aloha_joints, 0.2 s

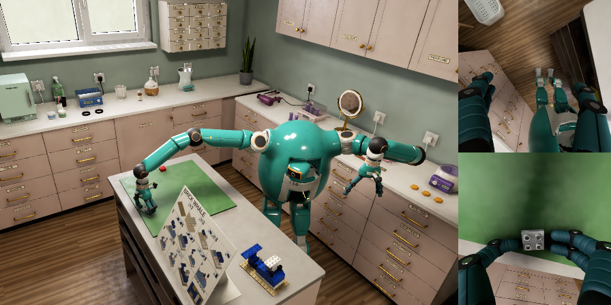R joints 51 104 -96 48 146 -62 -108, 216 -798 8, 0 0 -100, 65 76 0, 46, tips 0 -32 129, 12 31 130, -12 31 130. L joints 99 66 -50 111 -70 110 -18, 399 184 266, 0 -1 -100, 0 -100 1, 126, tips 0 75 145, 12 -74 147, -12 -74 147. Torso joints 467. Base. Camera 1511 -511 1105, -86 8 -50, 6 100 5
[1.728, 1.158, -0.873, 1.933, -1.226, 1.914, -0.315, 1.00, 0.000, 0.075, 0.145, 0.012, -0.074, 0.147, -0.012, -0.074, 0.147, 0.884, 1.807, -1.682, 0.842, 2.551, -1.090, -1.886, 0.36, 0.000, -0.032, 0.129, 0.012, 0.031, 0.130, -0.012, 0.031, 0.130, 0.467, 0.000, 0.000, 0.000]

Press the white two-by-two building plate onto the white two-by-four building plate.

[1.730, 1.156, -0.873, 1.933, -1.226, 1.915, -0.314, 1.00, 0.000, 0.075, 0.145, 0.012, -0.074, 0.147, -0.012, -0.074, 0.147, 0.883, 1.802, -1.683, 0.839, 2.552, -1.090, -1.887, 0.22, 0.000, -0.021, 0.129, 0.012, 0.019, 0.130, -0.012, 0.019, 0.130, 0.466, 0.000, 0.000, 0.000]
